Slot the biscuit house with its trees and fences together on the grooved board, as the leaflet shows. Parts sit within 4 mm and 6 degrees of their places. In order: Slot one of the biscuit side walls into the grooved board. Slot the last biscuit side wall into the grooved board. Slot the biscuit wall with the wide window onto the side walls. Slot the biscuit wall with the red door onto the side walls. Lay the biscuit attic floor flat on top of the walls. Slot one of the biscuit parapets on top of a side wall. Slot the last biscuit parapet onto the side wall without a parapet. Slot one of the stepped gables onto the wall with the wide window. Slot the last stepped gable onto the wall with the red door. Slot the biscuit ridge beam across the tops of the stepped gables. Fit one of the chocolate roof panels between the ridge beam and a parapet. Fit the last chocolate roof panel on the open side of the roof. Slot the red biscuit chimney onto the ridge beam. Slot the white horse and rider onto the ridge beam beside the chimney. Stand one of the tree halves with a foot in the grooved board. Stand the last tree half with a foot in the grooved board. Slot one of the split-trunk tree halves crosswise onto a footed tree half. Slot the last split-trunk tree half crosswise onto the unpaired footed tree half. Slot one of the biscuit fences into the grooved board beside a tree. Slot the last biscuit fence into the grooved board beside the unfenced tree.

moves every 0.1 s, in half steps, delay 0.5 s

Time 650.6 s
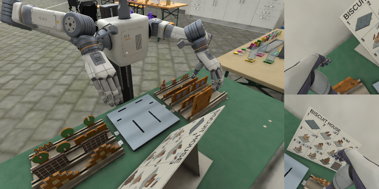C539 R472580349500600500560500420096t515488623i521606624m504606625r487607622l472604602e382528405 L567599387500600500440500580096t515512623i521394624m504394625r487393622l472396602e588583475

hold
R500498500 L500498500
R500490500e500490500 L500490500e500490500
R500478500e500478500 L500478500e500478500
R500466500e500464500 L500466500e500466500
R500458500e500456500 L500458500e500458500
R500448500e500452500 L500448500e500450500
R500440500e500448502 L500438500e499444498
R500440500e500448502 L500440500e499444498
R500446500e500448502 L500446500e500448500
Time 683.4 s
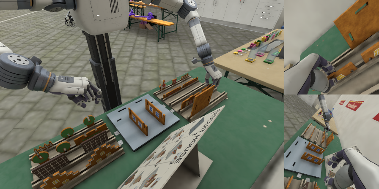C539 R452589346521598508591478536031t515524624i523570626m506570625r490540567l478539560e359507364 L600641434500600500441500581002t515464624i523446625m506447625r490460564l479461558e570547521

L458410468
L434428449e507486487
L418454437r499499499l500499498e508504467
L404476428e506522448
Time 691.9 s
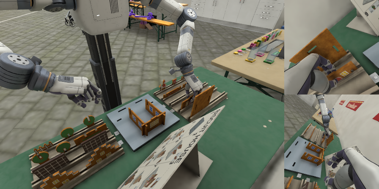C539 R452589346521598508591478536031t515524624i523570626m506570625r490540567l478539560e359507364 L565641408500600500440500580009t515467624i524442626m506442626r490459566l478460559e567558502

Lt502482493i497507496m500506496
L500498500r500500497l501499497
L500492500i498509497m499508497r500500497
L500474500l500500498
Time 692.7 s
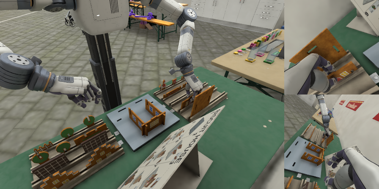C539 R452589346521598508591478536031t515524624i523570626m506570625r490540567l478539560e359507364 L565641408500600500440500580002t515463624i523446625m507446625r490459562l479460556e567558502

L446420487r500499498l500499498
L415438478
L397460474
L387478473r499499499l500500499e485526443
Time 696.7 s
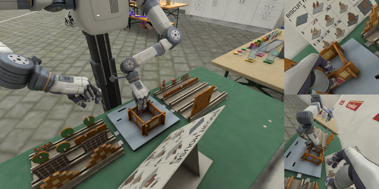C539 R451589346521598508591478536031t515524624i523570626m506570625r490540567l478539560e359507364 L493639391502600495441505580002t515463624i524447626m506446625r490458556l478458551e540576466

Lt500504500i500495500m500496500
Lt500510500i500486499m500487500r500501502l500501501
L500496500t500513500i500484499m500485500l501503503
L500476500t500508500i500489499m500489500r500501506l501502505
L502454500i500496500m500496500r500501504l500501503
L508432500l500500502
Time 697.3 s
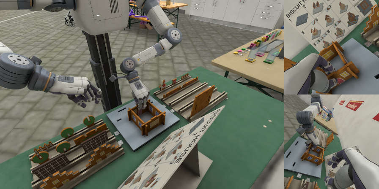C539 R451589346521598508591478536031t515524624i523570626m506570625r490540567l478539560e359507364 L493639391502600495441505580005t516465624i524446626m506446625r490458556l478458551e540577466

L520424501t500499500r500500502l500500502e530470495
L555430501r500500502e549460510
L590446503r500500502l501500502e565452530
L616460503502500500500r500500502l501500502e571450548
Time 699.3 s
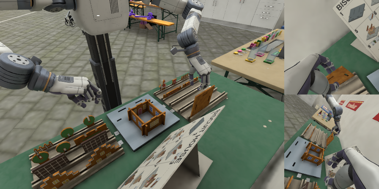C539 R451589346521598508591478536031t515524624i523570626m506570625r490540567l478539560e359508364 L565607394500600500440500580031t515476624i524430625m507430625r490460566l478461560e572545494

hold
hold
L498518500t500496500i500504500m500505500
L499534498
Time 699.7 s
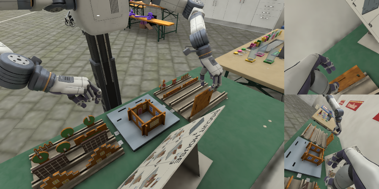C539 R452589346521598508591478536031t515524624i523570626m506570625r490540567l478539560e359508364 L576610394500600500440500580031t515476624i524430625m507430625r490460566l478461560e573545495

L498544500i500505500m500505500
L498538500t499497500i500505500m500505500e496510493
L500526500t499497500i500505500m500505500
L500512500t500497500i500505500m500505500
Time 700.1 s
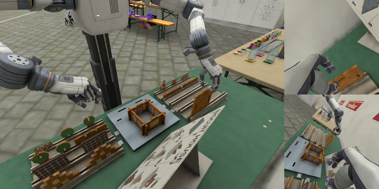C539 R452589346521598508591478536031t515524624i523570626m506570625r490540567l478539560e359508364 L576611394500600500440500580031t515476624i524430625m507430625r490460566l478461560e573545495

Lt500497500i500505500m500505500
Lt500497500i500505500m500505500
L500500500t500497500i500505500m500505500
Lt500496500i500505500m500505500
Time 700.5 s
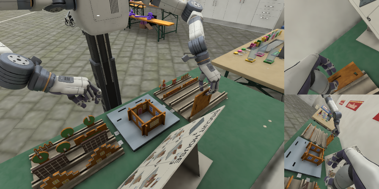C539 R452589346521598508591478536031t515524624i523570626m506570625r490540567l478539560e359508364 L575618394500600500440500580019t515471624i524437625m507438625r490460566l478461560e571548494

Lt500496500i500505500m500505500
Lt500501500i499503500m500501500
Lt501490497i498504498m499505497r500500499l500500499
Lt502479492i497508496m499509494r500500497l501500497
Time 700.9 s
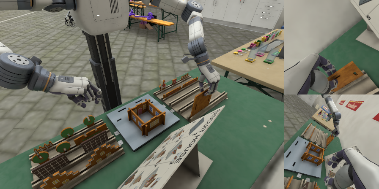C539 R452589346521598508591478536031t515524624i523570626m506570625r490540567l478539560e359508364 L575619394500600500440500580009t515468624i524443625m507444625r490460566l479461560e571548494

L500498500t503472488i497511494m499512493
L500492500t503474489r500500497l501499497
L500474500t503474489i498512495m498513493r500500497l501499497
L500454500500502500500r500500497
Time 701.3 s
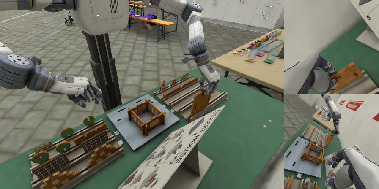C539 R451589346521598508591478536031t515524624i523570626m506570625r490540567l478539560e359508364 L575619394500600500440500580005t515467625i524447626m507447626r490460566l479461560e571548494

L496434499503504497500r500500497l500500498
L488426499506508493500
L467436498514518483500r500499497l500500498
L451456497521528472500
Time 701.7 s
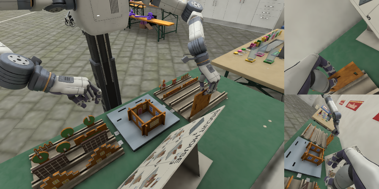C539 R452589346521598508591478536031t515524624i523570626m506570625r490540567l478539560e359508364 L575619394500600500440500580001t515464624i522448625m509448625r490460563l479461557e571548494

L437482495527536465500
L437498495527538463500i497511495m496514492r500499499l500499499e494488447
L436510499529538464500
L436512499527538463500
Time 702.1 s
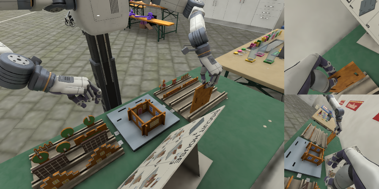C539 R452589346521598508591478536031t515524624i523570626m506570625r490540567l478539560e359508364 L575608394502600501442500582001t516464624i524448625m509448625r490460559l479460554e573543495

L436514499527538463500r499499499l500499499
L436514499527536463500
L438514500529536464500
L436514499529538464500e472498434
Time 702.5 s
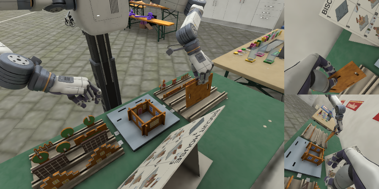C539 R451589346521598508591478536031t515524624i523570626m506570625r490540567l478539560e359508364 L564603394527595515463496593001t516464624i523447625m508448625r490459557l479459552e573540488

L438516502527538463500e469498433
L438516502527538463500
L439518504527536463500
L440516502527536463500
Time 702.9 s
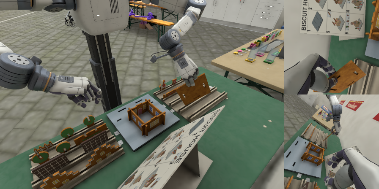C539 R452589346521598508591478536031t515524624i523570626m506570625r490540567l478539560e359508364 L553605394553582521484485598001t516464624i523447625m507448625r490458556l478458551e570541477

L439516504527538463500
L439516504529538464500
L439516504529538464500e449502439
L441516505527536463500e444502440
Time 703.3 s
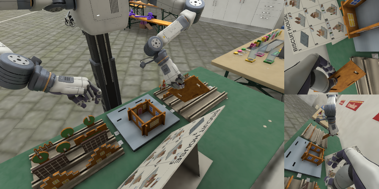C539 R452589346521598508591478536031t515524624i523570626m506570625r490540567l478539560e359507364 L542607395576563518503469595001t516464624i523447625m507448625r490458556l478458551e564541464

L441516507527538463500e446510450
L441516507527536463500e450532468
L443518507527536463500e455548483
L445516507527536463500e459554492
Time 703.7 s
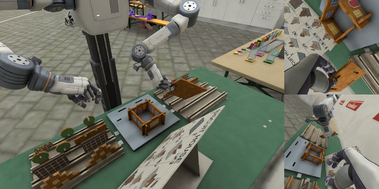C539 R452589346521598508591478536031t515524624i523570626m506570625r490540567l478539560e359507364 L532610395592540507515450585001t516464624i523447625m507448625r490458556l478458551e556542453

L445516507527538463500t501474489r500499499e460554497
L445516507527538463500e461552499
L445516506527538463500e464548504
L447514506527538463500e466544506
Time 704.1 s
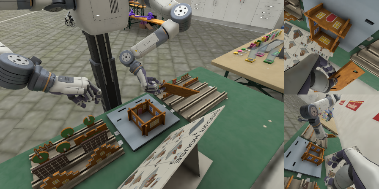C539 R451589346521598508591478536031t515524624i523570626m506570625r490540567l478539560e359507364 L521612395598517488520432570001t516464624i523447625m507448625r490458556l478458551e546544443

L447514508527538463500i498510496e467542509
L449514508527538463500e471540510
L447516506527538463500e473540512
L449520506527538463500e474540514
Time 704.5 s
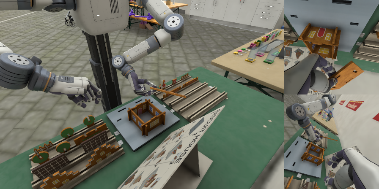C539 R452589346521598508591478536031t515524624i523570626m506570625r490540567l478539560e359508364 L510614396594498466517416552001t515464624i523448625m507448625r490457556l478458551e538555442

L452534505527536465500e473544520
L458548504524532469500e471548526
L470554503516522477500e476548533
L485548503e483542535
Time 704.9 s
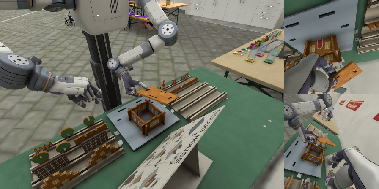C539 R452589346521598508591478536031t515524624i523570626m506570625r490540567l478539560e359507364 L500616396580485442506406533001t515464624i523447625m507448625r490457556l478458551e532563444

L498532501e492528525
hold
L502502500500500500500
hold
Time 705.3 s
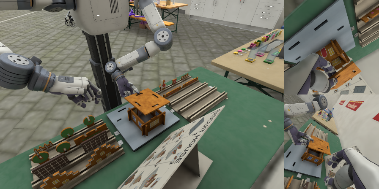C539 R451589346521598508591478536031t515524624i523570626m506570625r490540567l478539560e359508364 L490623396561481424491402517001t515464624i523447625m507448625r490457556l478458551e527571448

hold
L500506500508500502500e504508511
L500512498516500504500e505514522
L500516498519498505500e504518526
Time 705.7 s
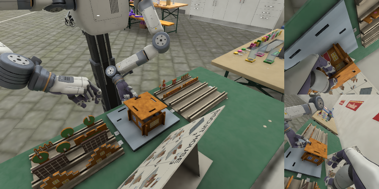C539 R452589346521598508591478536031t515524624i523570626m506570625r490540567l478539560e359508364 L489629396559480422488402516001t515464624i523447625m507448625r490457556l478458551e524577452

L500514498514498503500e501514521
L498516500508500502500e498516518
L500514500e498514518
L500512500e496516518
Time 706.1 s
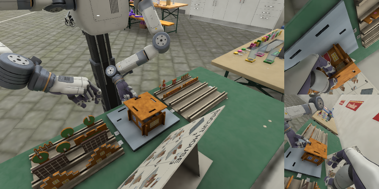C539 R451589346521598508591478536031t515524624i523570626m506570625r490540567l478539560e359508364 L489629396559483421489401513001t515464624i523447625m507448625r490457556l478458551e525577453

L500510500e496512518
Le495510511
L500502500500500500500
L500500500
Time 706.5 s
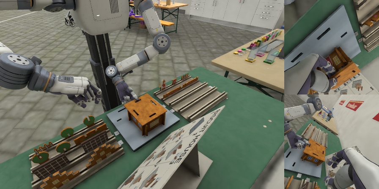C539 R452589346521598508591478536031t515524624i523570626m506570625r490540567l478539560e359507364 L489633396560491420491401504001t515464624i523447625m507448625r490457556l478458551e525580457

Lt500474488i499509496m498513493
hold
Lt500486495i499505498m499507497
Lt501500500i499500500m501501500
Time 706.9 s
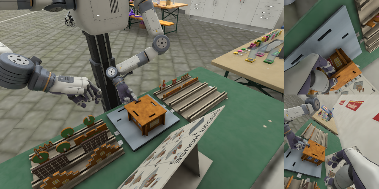C539 R452589346521598508591478536031t515524624i523570626m506570625r490540567l478539560e359507364 L489634396560491420491401504001t515464624i523447625m507448625r490457556l478458551e524583460

Lt501502500i499498500m502498500
Lt500504500i499496500m501496500
Lt500508500i500489500m501488500r500501502l500501501
Lt500507500i500489500m500487499r500502506l501503503
Lt500502500i500493500m499492500r500501504l501502505
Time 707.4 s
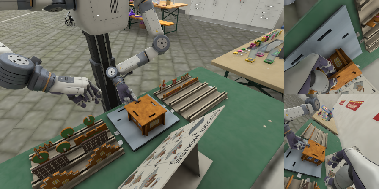C539 R452589346521598508591478536031t515524624i523570626m506570625r490540567l478539560e359508364 L489634396560491420491400504002t515464624i524447625m505448625r490457556l478458551e524583460

Li500498500m499498500r500503504
Lr500502504l500500502
Ll500499503
L495500505
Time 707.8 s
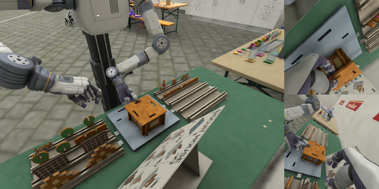C539 R452589346521598508591478536031t515524624i523570626m506570625r490540567l478539560e359508364 L489634396560491420491400504012t515469624i523442625m507442625r490457556l478459551e524583460

L488500516r500500502l500500502e493516521
L480504522503500505500r500499502e491524531
L478510524508498510500l500500501
L478514515511500515500l501500501
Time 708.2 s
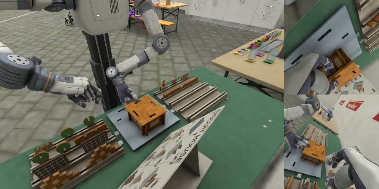C539 R452589346521598508591478536031t515524624i523570626m506570625r490540567l478539560e359508364 L489634396560491420491401504022t515472624i523435625m506435625r490461562l478461556e524583460

L478520505514500520500
L486520499512500517500
L492512498507500512500
L498504500503500505500
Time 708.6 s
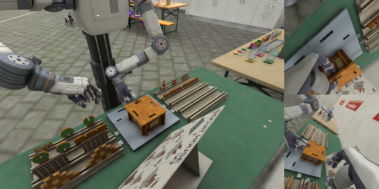C539 R452589346521598508591478536031t515524624i523570626m506570625r490540567l478539560e359508364 L487635398560492420492400504022t515472624i523435625m506435625r490461565l478460558e523585463

hold
hold
L503500497
L506500493
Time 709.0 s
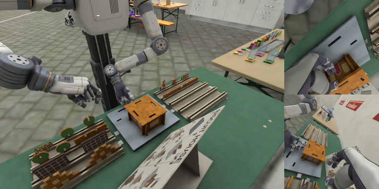C539 R452589346521598508591478536031t515524624i523570626m506570625r490540567l478539560e359508364 L484638400560505420503400496022t515472624i523435625m506435625r490460566l479460559e523587465

L506502491
L506502491
L506502493
L506500491500500498500
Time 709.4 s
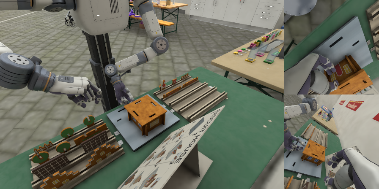C539 R452589346521598508591478536031t515524624i523570626m506570625r490540567l478539560e359508364 L483639400560507420505400494022t515472624i523435625m506435625r490460566l479460559e523587465

L508500492
L506500491
hold
hold
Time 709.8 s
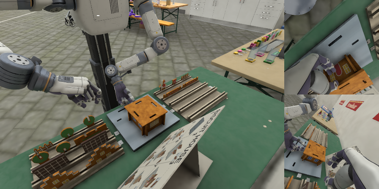C539 R452589346521598508591478536031t515524624i523570626m506570625r490540567l478539560e359508364 L484639398560507420505400494022t515472624i523435625m506435625r490460566l479460559e523586465

hold
L494498507t500505500i500495500m500495500
L488494516
L479484530
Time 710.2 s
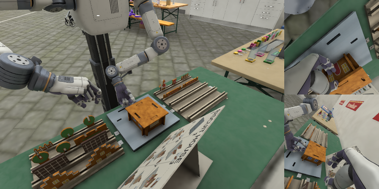C539 R452589346521598508591478536031t515524624i523570626m506570625r490540567l478539560e359508364 L485639397560507420504400494022t515472624i523435625m506435625r490460566l479460559e524586464

L475472535
L483460529497496503500
L498454518494490507500
L516460518485472519500
L528474527476456531500
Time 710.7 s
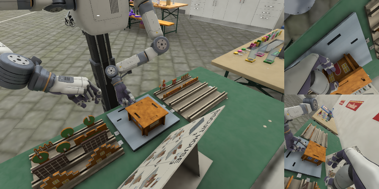C539 R452589346521598508591478536031t515524624i523570626m506570625r490540567l478539560e359508364 L485639397560507420504400494027t515474624i523432625m506432625r490460566l479460559e523586465

L537490535470446540500
L538498538468444542500
L540502538468442542500
L539504536468442542500e511514558
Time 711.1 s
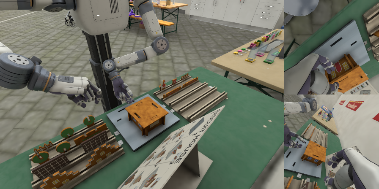C539 R451589346521598508591478536031t515524624i523570626m506570625r490540567l478539560e359508364 L482632403562507422506400496031t515476624i523430625m506430625r490460566l479460559e524587466

L541504534468442542500
L541504534468444542500
L545502535468444542500
L545502535468444540500
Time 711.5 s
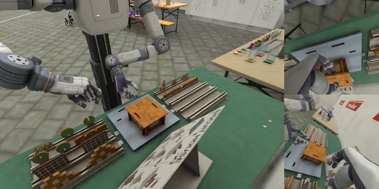C539 R451589346521598508591478536031t515524624i523570626m506570625r490540567l478539560e359508364 L489629410581513443527405518031t515476624i523430625m506430625r490460566l479460559e526590475

L548502532468442540500
L551502528468442542500
L556500525468444542500
L560502523468444542500e526486566
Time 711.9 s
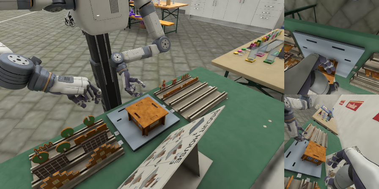C539 R451589346521598508591478536031t515524624i523570626m506570625r490540567l478539560e359508364 L497630418592528472539422549031t515476624i523430625m506430625r490460566l479460559e528592487

L563502519468444542500
L568502516468442542500
L569502514469442542500
L571502515470444540500
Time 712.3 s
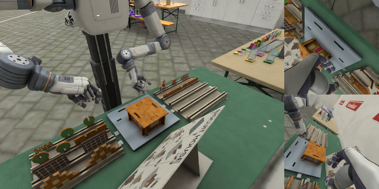C539 R452589346521598508591478536031t515524624i523570626m506570625r490540567l478539560e359508364 L505632425587550498533446577031t515476624i523430625m506430625r490460566l479460559e531593500

L571502515468444540500
L572504517468444542500
L572504517468442542500
L572506517468444542500
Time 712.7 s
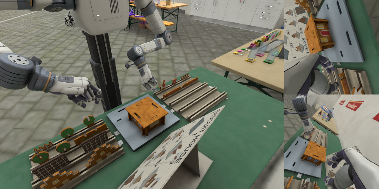C539 R452589346521598508591478536031t515524624i523570626m506570625r490540567l478539560e359508364 L517633429567573514512471595031t515476624i523430625m506430625r490460566l479460559e535590513

L570512519468444540500e507472557
L565520520470448538500e502474552
L548530513479462528500
L527534508488478516500
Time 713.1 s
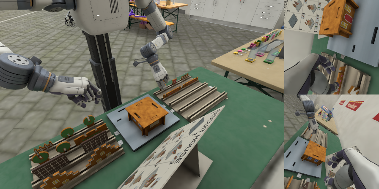C539 R451589346521598508591478536031t515524624i523570626m506570625r490540567l478539560e359508364 L527634432542589517485488598031t515476624i523430625m506430625r490460566l479460559e538586525

L508526502
L500512500
hold
L500500500
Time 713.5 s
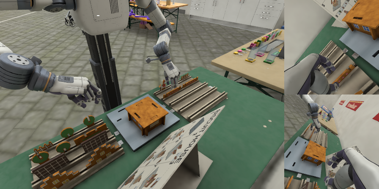C539 R452589346521598508591478536031t515524624i523570626m506570625r490540567l478539560e359508364 L541636435507600505448499586031t515476624i523430625m506430625r490460566l479460559e539581536

hold
L500510500t500496500i500504500m500504500
L500526500
L500540500t500496500i500504500m500504500
